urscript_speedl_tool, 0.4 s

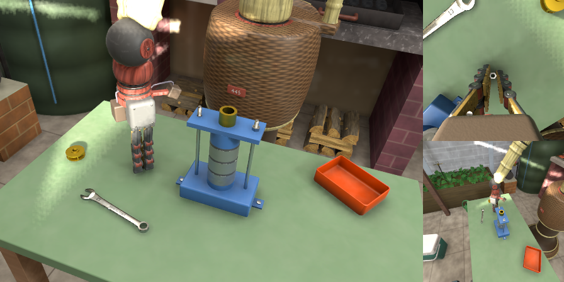R -125 528 588, 1 100 0, -47 0 88, 12. Camera 547, 4 62 79, 100 -6 0

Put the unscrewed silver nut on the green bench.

speedl(in_tool([-0.001, 0.000, 0.001, 0.00, 0.00, 0.00]), a=5)
rq_move(202)
